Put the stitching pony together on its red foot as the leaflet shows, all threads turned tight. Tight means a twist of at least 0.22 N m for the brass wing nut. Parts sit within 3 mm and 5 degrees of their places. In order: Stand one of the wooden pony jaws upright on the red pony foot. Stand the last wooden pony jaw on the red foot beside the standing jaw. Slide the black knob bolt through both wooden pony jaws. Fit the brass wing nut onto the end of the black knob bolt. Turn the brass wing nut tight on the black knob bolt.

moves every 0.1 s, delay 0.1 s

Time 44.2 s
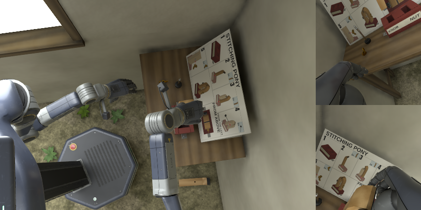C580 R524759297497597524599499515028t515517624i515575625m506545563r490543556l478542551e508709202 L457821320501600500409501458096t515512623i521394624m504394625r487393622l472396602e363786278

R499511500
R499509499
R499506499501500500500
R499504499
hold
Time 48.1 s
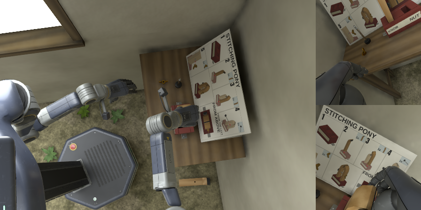C580 R524783297497597522599500515028t515517624i515575625m506545563r490543556l478542551e508720204 L457821320501600500409501458096t515512623i521394624m504394625r487393622l472396602e363787278

R499501499t502525494i503475494
Rt501509499i501491499
Rt500499500i500501500
Rt500498500i500502500
Rt500497500i500503500
Rt500496500i500503500
Rt500489500i500511500m500499505r500499502l501498502
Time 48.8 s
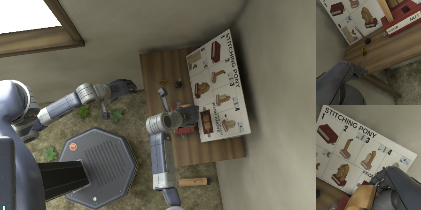C580 R524783297497597522599500515033t515513625i515578625m506545563r490543556l478542551e508721204 L457821320501600500409501458096t515512623i521394624m504394625r487393622l472396602e363787278

Rt500491500i500510500m500500506r500498506l500499503
Rt500494500i500507500m500500506r500498506l501498506
Rt500499500m500500506r500499503l500499505
Rm500499505r500500502l500500503
Rr500500502l500500502
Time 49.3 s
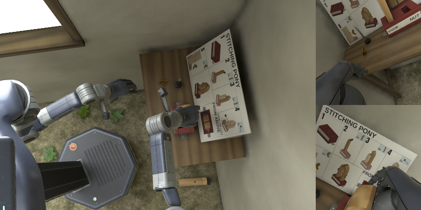C580 R524783297497597522599500515047t515504625i515588626m506544570r490541562l479540557e508721204 L457821320501600500409501458096t515512623i521394624m504394625r487393622l472396602e363787278

R499498500m500500502
R499495499r500500502
R499490497r500500502l500500501
R499485494
R497484491l501499501
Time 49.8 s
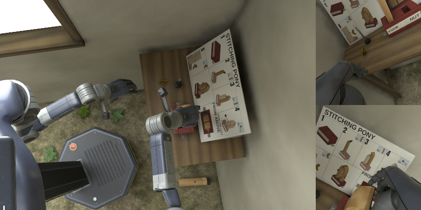C580 R524780297497597522599500515046t515505625i515588626m506544574r490541565l478540559e508720204 L457821320501600500409501458096t515512623i521394624m504394625r487393622l472396602e363787278

R493490487e501494490
R487500483e501496487
R482513478e500503485
R478524476e500513485
R475531474e500517483
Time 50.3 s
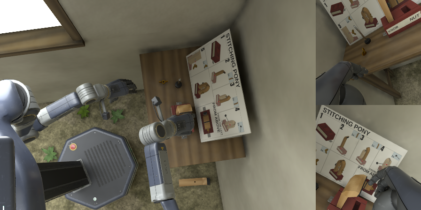C580 R517781288497597522599499515046t515505625i515589626m506544574r490540566l479539560e509718197 L457821320501600500409501458096t515512623i521394624m504394625r487393622l472396602e363786278

R474533473e499517485
R474533473e498519486
R474533473e497520486
R474533473e496520488
R474533474e496520488
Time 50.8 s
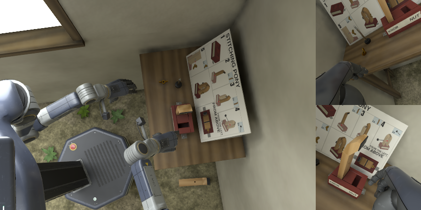C580 R503799273497597523599499515046t515505625i515589626m506544574r490540566l479539560e507728189 L457821320501600500409501458096t515512623i521394624m504394625r487393622l472396602e363787278

R474533474e495521489
R475532474e493522490
R477529476e494519489
R480525480e494516493
R486518485e495512495
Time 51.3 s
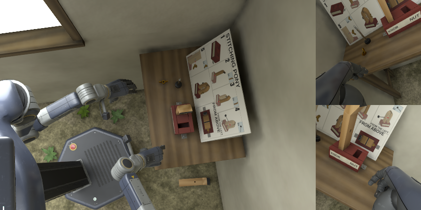C580 R491816261497597523599500515046t515505625i515589626m506544574r490540566l479539560e504740183 L457821320501600500409501458096t515512623i521394624m504394625r487393622l472396602e363787278

R491512490e497507497
R495506495
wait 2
R499499500
hold
Re491515485
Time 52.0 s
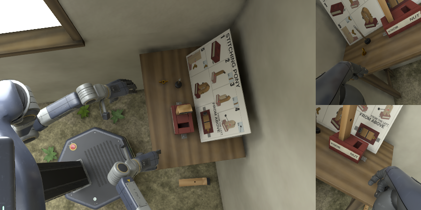C580 R486822256497597522599500515046t515505625i515589626m506544574r490540566l479539560e502744182 L457821320501600500409501458096t515512623i521394624m504394625r487393622l472396602e363787278

Re481529473
Re475533471 L498499499
Re471532474
Re468532477
Re465531480
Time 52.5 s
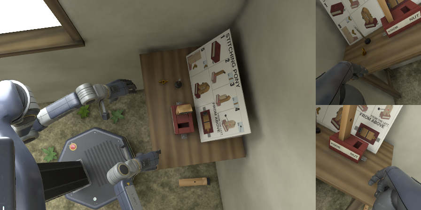C580 R486821256497597522599500515046t515505625i515589626m506544574r490540566l479539560e492757170 L457821320501600500409501458096t515512623i521394624m504394625r487393622l472396602e363787278

Re463529483
Re461528487
R499500499e460526490
Re460523493
Re460521497
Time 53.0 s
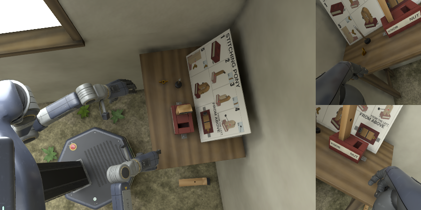C580 R486821256497597522599500515046t515505625i515589626m506544574r490540566l479539560e470773162 L457821320501600500409501458096t515512623i521394624m504394625r487393622l472396602e363787278

Re460519500
Re462516503
Re464513505
Re467511506
Re473508506
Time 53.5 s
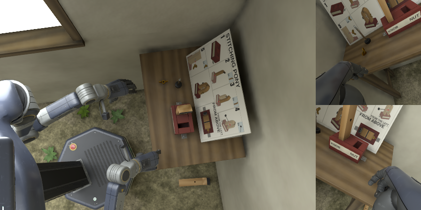C580 R486821256497597522599500515046t515505625i515589626m506544574r490540566l479539560e449783163 L457821320501600500409501458096t515512623i521394624m504394625r487393622l472396602e363787278

hold
hold
R499500500
hold
hold
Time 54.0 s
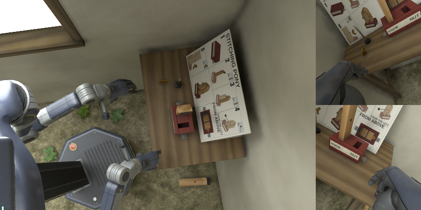C580 R486821256497597522599500515046t515505625i515589626m506544574r490540566l479539560e442785165 L457821320501600500409501458096t515512623i521394624m504394625r487393622l472396602e363787278

B500498501
B500493506
B500484513
B500475520
B500467526
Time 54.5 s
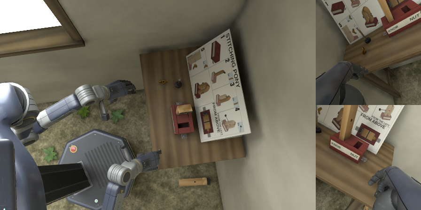C580 R487821255497598522598499518046t515505625i515589626m506544574r490540566l479539560e445785163 L456821318501600500410501456096t515512623i521394624m504394625r487393622l472396602e364787274

B501459532
B501452537
B501447541
B502443545
B503439549
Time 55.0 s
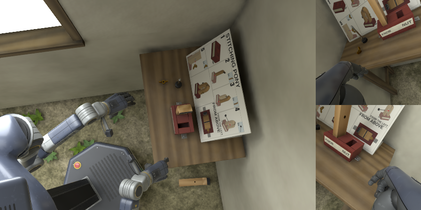C580 R496821245493597522595500531046t515505625i515589626m506544574r490540566l479539560e465785149 L456821303501600500417501444096t515512623i521394624m504394625r487393622l472396602e370787249

B502436551
B502435552
B502435552
B503436551
B502438549
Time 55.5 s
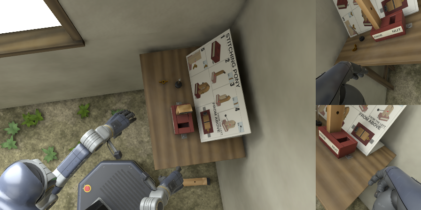C580 R510821234489597520587500549046t515505625i515589626m506544574r490540566l479539560e498785134 L459821282501600501430501428096t515512623i521394624m504394625r487393622l472396602e386787213

B502441547
B502445543
B501451539
B501458534
B501465528
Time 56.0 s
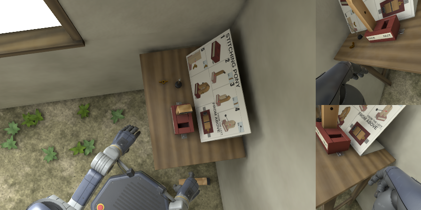C580 R524822227486597518577500563046t515505625i515589626m506544574r490540566l479539560e530785126 L466821266500600501443501418096t515512623i521394624m504394625r487393622l472396602e405787185

B500473521
B500481515
B500490509
R498499500
hold
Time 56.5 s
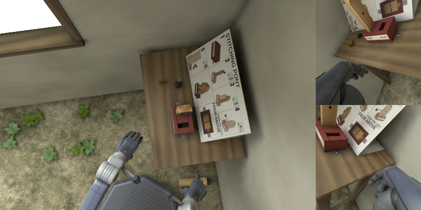C580 R529822225485597517573500568046t515505625i515589626m506544574r490540566l479539560e544785125 L469821261500600501449501414096t515512623i521394624m504394625r487393622l472396602e415787174

hold
hold
hold
hold
R500501499 L500501499
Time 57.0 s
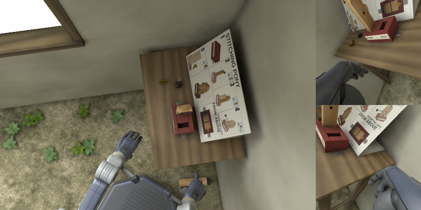C580 R529821225485597517573500568046t515505625i515589626m506544574r490540566l479539560e544785125 L468821261500600501449501414096t515512623i521394624m504394625r487393622l472396602e415787174

R499505499e500505500 L499505499e500505500
R498509500e500510500 L499509499e500510500
R499512500e500514500 L499512500e500514500
R500515499e500517500 L499515500e500517500
R500519499e500520500 L499519499e500520500
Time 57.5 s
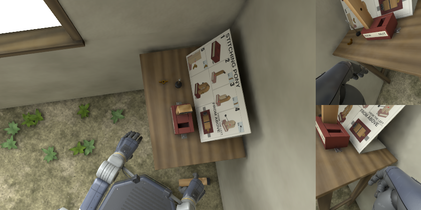C580 R528826225485597517573500568046t515505625i515589626m506544574r490540566l479539560e544789125 L468826261500600501449501414096t515512623i521394624m504394625r487393622l472396602e415790174

R499522499e500521500 L500522499e500521499
R499525499e501520500 L500525499e500520499
R500523499e501520499 L499524499e499520499
R499521500e500520500 L499522499e499520500
R499520500e500520500 L499520499e500520500
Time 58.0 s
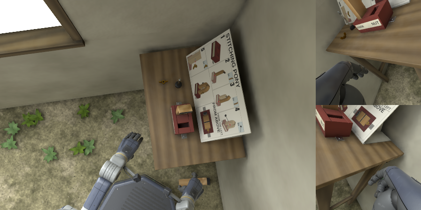C580 R529839225485597517573500568046t515505625i515589626m506544574r490540566l479539560e544800125 L468839261500600501449501414096t515512623i521394624m504394625r487393622l472396602e415802173

R499520499e500520500 L500519499e500520500
R500518499e500520500 L500518499e500520500
R500519499e500520500 L500519500e500520500
R499519499e500520500 L499519500e501520500
R500520499e500520500 L499520499e500520500
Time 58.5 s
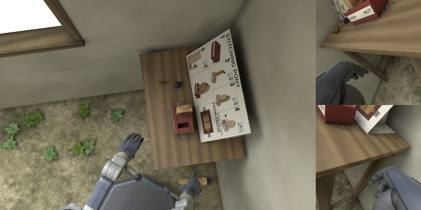C580 R528851225485597517573500568046t515505625i515589626m506544574r490540566l479539560e544811125 L468850261500600501449501414096t515512623i521394624m504394625r487393622l472396602e415813173

R500519500e500520500 L500519499e500520500
R499518500e500520500 L499518499e500520500
R499519499e500520500 L499519500e500520500
R500520499e500520500 L500520499e500520500
R500519499e500520500 L500519499e500520500
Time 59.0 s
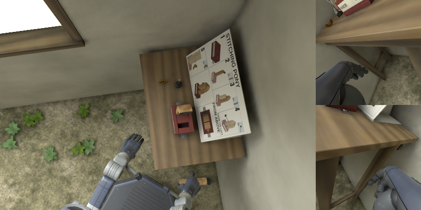C580 R528861225485597517573500568046t515505625i515589626m506544574r490540566l479539560e544822125 L468860261500600501449501414096t515512623i521394624m504394625r487393622l472396602e415824173

R499520500e500520500 L499520500e500520500
R499519500e500520500 L499519500e500520500
R499518499e500520500 L500518499e500520500
R500519499e500520500 L500519499e500520500
R500520499e500520500 L499520499e500520500
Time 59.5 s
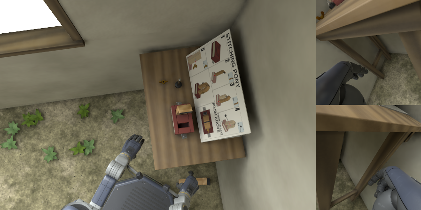C580 R528873225485597517573500568046t515505625i515589626m506544574r490540566l479539560e544834125 L468872261501600501449501414096t515512623i521394624m504394625r487393622l472396602e415835173

R500520500e500520500 L499520500e500520500
R500520500e500520500 L500520500e500520500
R499519499e500520500 L500519499e500520500
R499518499e500520500 L500518499e500520500
R500519499e500520500 L499519499e500520500
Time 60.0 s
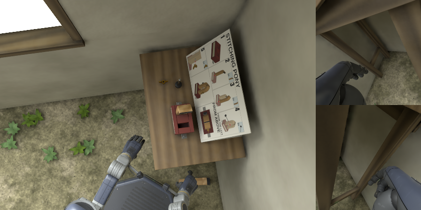C580 R528883225485597517573500568046t515505625i515589626m506544574r490540566l479539560e544845125 L468883261500600501449501414096t515512623i521394624m504394625r487393622l472396602e415846173

R500520500e500520500 L499520500e500520500
R500520500e500520500 L500520500e500520500
R499519499e500520500 L500519500e500520500
R499519499e500520500 L500519499e500520500
R500517500e499520500 L499517499e500520500
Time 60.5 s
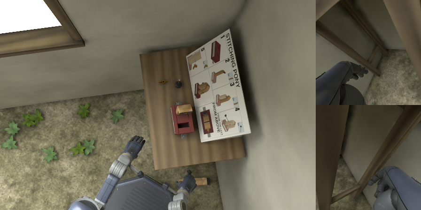C580 R528895225485597517573500568046t515505625i515589626m506544574r490540566l479539560e544856125 L468895261500600501449501414096t515512623i521394624m504394625r487393622l472396602e415858173

R500513500e498521501 L499513499e500520501
R500509499e499515500 L500509500e501515501
R499505499e500508500 L500505500e501508501
hold
hold
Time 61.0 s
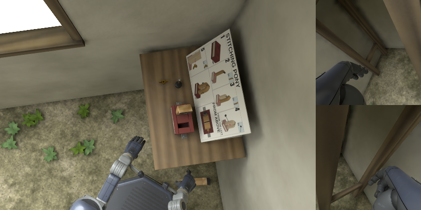C580 R528901225485597517573500568046t515505625i515589626m506544574r490540566l479539560e544865125 L468900261500600501449501414096t515512623i521394624m504394625r487393622l472396602e415866174

hold
R500502500 L500502499
R500505500e500504500 L500505499e500504500
R500508499e500508500 L500508500e500509500
R500511499e500512500 L499511500e500512500
R500514499e500516500 L499515500e500516500
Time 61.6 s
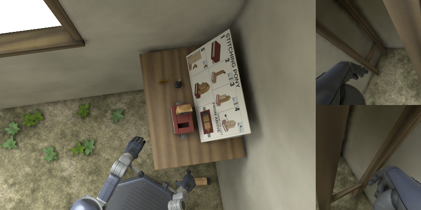C580 R528903225485597517573500568046t515505625i515589626m506544574r490540566l479539560e544867125 L468902261500600501449501414096t515512623i521394624m504394625r487393622l472396602e415868174

R500518500e500520500 L500519499e500519500
R500522500e500520500 L500522499e500520500
R499525500e501519499 L500524500e499519499
R499523499e501519499 L499523500e499519499
R500521499e501519500 L499521499e500520499
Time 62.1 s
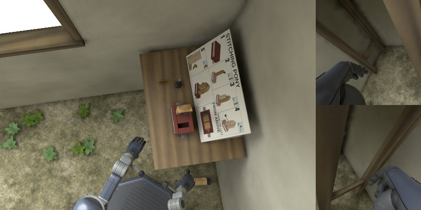C580 R528914225485597517573500568046t515505625i515589626m506544574r490540566l479539560e544877125 L468914261500600501449501414096t515512623i521394624m504394625r487393622l472396602e415878174

R500520500e500520500 L500520499e500520500
R499519500e500520500 L500519500e500520500
R499519499e500520500 L500519500e500520500
R500519499e500520500 L500519499e500520500
R500519500e500520500 L500519499e500520500
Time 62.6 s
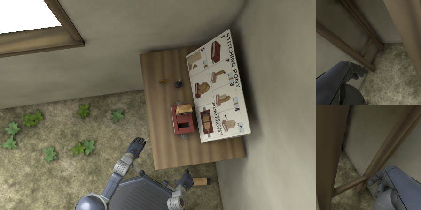C580 R528926225485597517573500568046t515505625i515589626m506544574r490540566l479539560e544888125 L468926261501600501449501414096t515512623i521394624m504394625r487393622l472396602e415889173

R500519500e500520500 L499519500e500520500
R500520500e500520500 L499520500e500520500
R500520500e500520500 L500520500e500520500
R499519499e500520500 L500519499e500520500
R499520499e500520500 L500520499e500520500
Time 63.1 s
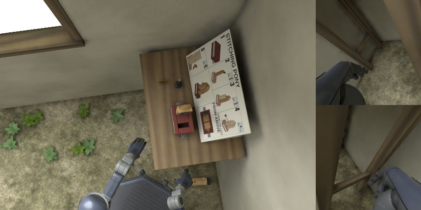C580 R529937225485597517573500568046t515505625i515589626m506544574r490540566l479539560e544899125 L468937261500600501449501414096t515512623i521394624m504394625r487393622l472396602e415900173

R500519500e500520500 L500520500e500520500
R500518500e500520500 L499519500e500520500
R500520500e500520500 L499519500e500520500
R500520499e500520500 L500519499e500520500
R500520499e500520500 L500520499e500520500
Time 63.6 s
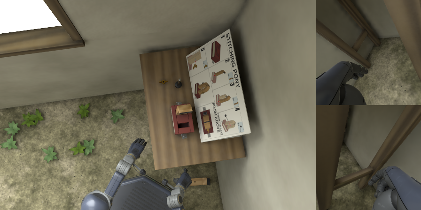C580 R528948225485597517573500568046t515505625i515589626m506544574r490540566l479539560e544910125 L468948261500600501449501414096t515512623i521394624m504394625r487393622l472396602e415912173

R500520500e500520500 L500521500e500520500
R500519500e500520500 L500519500e500520500
R499519500e500520500 L500518500e500520500
R499519500e500520500 L500519500e500520500
R500518500e500520500 L499519500e500520500
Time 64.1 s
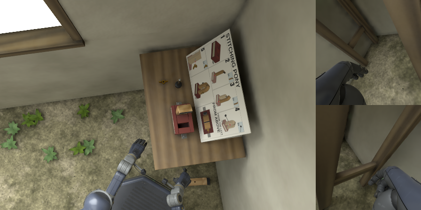C580 R528960225485597517573500568046t515505625i515589626m506544574r490540566l479539560e544921125 L468959261500600501449501414096t515512623i521394624m504394625r487393622l472396602e415923173

R500519499e500520500 L499519500e500520500
R500520499e500520500 L500519499e500520500
R500520500e500520500 L500520499e500520500
R500520500e500520500 L500520500e500520500
R499520500e500520500 L500520500e500520500
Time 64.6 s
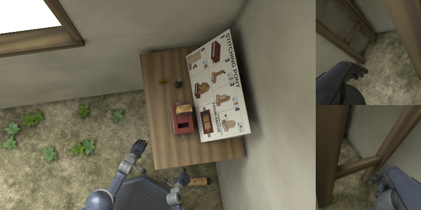C580 R528971225485597517573500568046t515505625i515589626m506544574r490540566l479539560e544933125 L468970261500600501449501414096t515512623i521394624m504394625r487393622l472396602e415934173

R500518500e500520500 L500518500e500520500
R500514500e499520500 L500515500e500520501
R500511499e498518500 L500511500e501518501
R500507499e499511500 L500507500e501511501
R500503500e500504500 Le500504500
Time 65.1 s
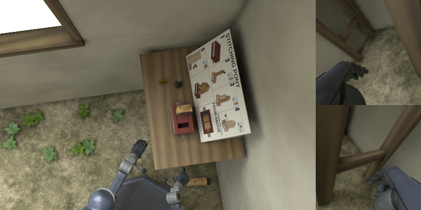C580 R528980225485597517573500568046t515505625i515589626m506544574r490540566l479539560e544944125 L468980261500600501449501414096t515512623i521394624m504394625r487393622l472396602e415945174

hold
hold
R503500499498498499500t500499500
R507499499496496498500i500501500e505499503
R512497499494494497500e507499506
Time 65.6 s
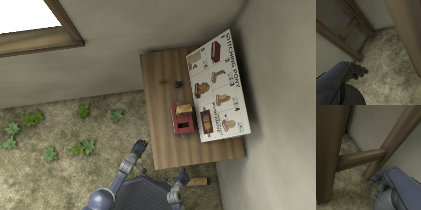C580 R530981225485598514572500570047t515504625i515589626m506544574r490540566l479539560e544945125 L468980261500600501449501414096t515512623i521394624m504394625r487393622l472396602e415946174

R518497498491492496500e499503505
R523499497489490496500e493504505
R525502496489488497500e495503505
R527506495489486498500
R528509494490485498500
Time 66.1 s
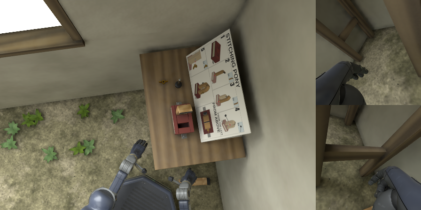C580 R541981222490599494558511581047t515504625i515589626m506544574r490540566l479539560e543946128 L468980261500600501449501414096t515512623i521394624m504394625r487393622l472396602e415946174

R529512493491485499500
R530515492492484500500
R531518491495483501500
R532521490497483502500
R533525489500484503500
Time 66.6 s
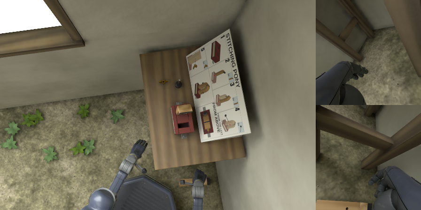C580 R558989217494597477530524592047t515504625i515589626m506544574r490540566l479539560e552941127 L468980261500600501449501414096t515512623i521394624m504394625r487393622l472396602e415946174

R532529489503484503500
R530534488506485502500
R529537488508486501500
R526540489509488500500
R522542491509491499500
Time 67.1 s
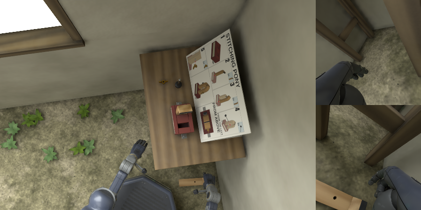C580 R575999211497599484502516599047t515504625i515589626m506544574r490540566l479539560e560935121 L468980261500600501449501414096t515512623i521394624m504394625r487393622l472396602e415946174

R517539492508494498500
R511533494506496498500
R505524497503498498500
R502514499
R500506500501500500500
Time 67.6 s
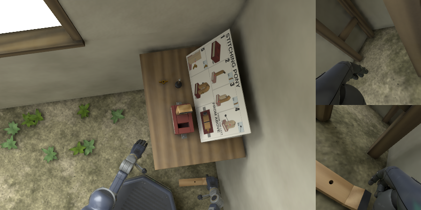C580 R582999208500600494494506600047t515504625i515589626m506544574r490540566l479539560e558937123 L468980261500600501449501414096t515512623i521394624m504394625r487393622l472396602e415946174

hold
hold
hold
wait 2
R500499501
hold
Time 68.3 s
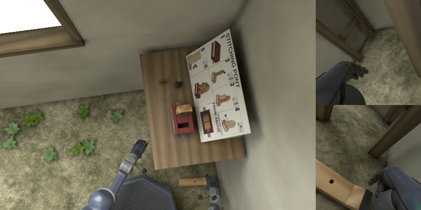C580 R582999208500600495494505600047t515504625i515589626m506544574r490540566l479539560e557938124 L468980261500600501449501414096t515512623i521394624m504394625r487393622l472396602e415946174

hold
hold
R500503500t500503500i500496500
R500507500501500500500
R500511501502500500500t500503500i500496500
R500513501502500499500t500503500i500496500
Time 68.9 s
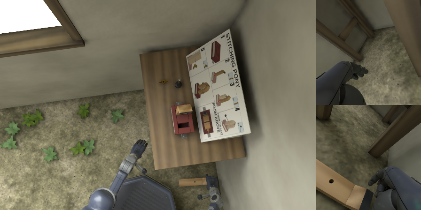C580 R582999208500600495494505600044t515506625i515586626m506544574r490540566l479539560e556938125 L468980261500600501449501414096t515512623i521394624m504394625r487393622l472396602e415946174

R500512500502500499500t500503500i500496500
R500508500t500503500i500496500
R500504500t500503500i500495500
Rt500503500i500495500
R500499500t500503500i500495500
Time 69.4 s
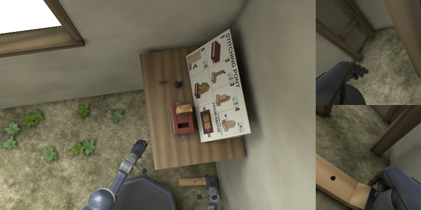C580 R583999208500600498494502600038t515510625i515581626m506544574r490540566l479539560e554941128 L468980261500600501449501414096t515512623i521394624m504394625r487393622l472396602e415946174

Rt500503500i500495500
Rt500504500i500494500
Rt500504500i500494500
Rt500502499i500497499
Rt500507499i501493498m500500498r500500498l500501498
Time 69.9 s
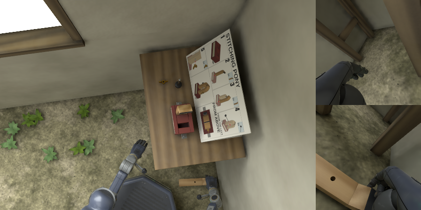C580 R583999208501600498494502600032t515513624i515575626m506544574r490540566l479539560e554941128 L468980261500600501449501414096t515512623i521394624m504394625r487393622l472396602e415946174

R500499500t501513498i502488497m500500497r500500497l500500497
R500496500t501514499m500500497l501500497
R500492500t501514499i501487498m500500497r500500497l501500497
R500487500m500500497r500500497
R500482500m500500497l500500498
R501474500m500500497r500500497l500500498e507491487
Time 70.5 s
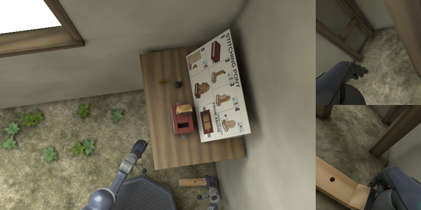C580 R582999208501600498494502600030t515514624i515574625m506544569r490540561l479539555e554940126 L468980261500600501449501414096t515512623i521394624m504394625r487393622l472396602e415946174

R500468500e509489484
R500463500m500500497r500501497l500501498e508489484
R500461500e507489485
R500459500t500513498m500500497r500501498l500501498e508488486
R500458500e508488487
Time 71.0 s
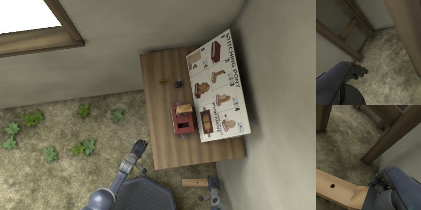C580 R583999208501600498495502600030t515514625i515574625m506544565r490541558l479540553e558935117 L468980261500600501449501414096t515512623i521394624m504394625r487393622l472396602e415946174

R500458500e508488489
R500459500m500501499r499501499l500501499e508488491
R500463500e508488493
R500468500
R500476500
